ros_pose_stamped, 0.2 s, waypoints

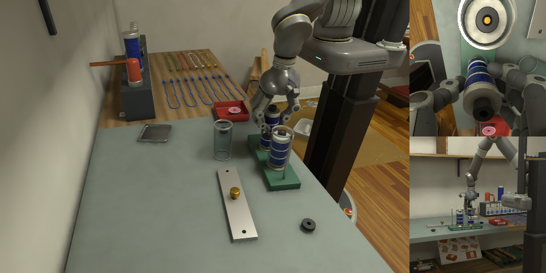R 416 269 128, 4 -3 -100, 99 -12 4, 42, tips 0 -30 175, 30 23 176, 0 35 178, -30 24 176. Base. Camera 781 907 548, -19 -81 -56, -97 23 -1
pose: {position: {x: 0.4159, y: 0.2689, z: 0.1278}, orientation: {x: 0.748, y: 0.664, z: 0.005, w: 0.021}}
gripper: {position: 0.0424}
thumb: {thumb_x: 0.0000, thumb_y: -0.0303, thumb_z: 0.1753}
index: {index_x: 0.0303, index_y: 0.0235, index_z: 0.1764}
middle: {middle_x: 0.0000, middle_y: 0.0354, middle_z: 0.1785}
ring: {ring_x: -0.0303, ring_y: 0.0237, ring_z: 0.1764}
base: {forward: 0.0000, left: 0.0000, turn_left: 0.000}

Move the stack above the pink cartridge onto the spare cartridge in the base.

pose: {position: {x: 0.4151, y: 0.2696, z: 0.1156}, orientation: {x: 0.747, y: 0.664, z: 0.006, w: 0.022}}
gripper: {position: 0.0279}
thumb: {thumb_x: 0.0000, thumb_y: -0.0228, thumb_z: 0.1736}
index: {index_x: 0.0303, index_y: 0.0233, index_z: 0.1764}
middle: {middle_x: 0.0000, middle_y: 0.0217, middle_z: 0.1755}
ring: {ring_x: -0.0303, ring_y: 0.0236, ring_z: 0.1765}
base: {forward: -0.0001, left: 0.0000, turn_left: 0.000}
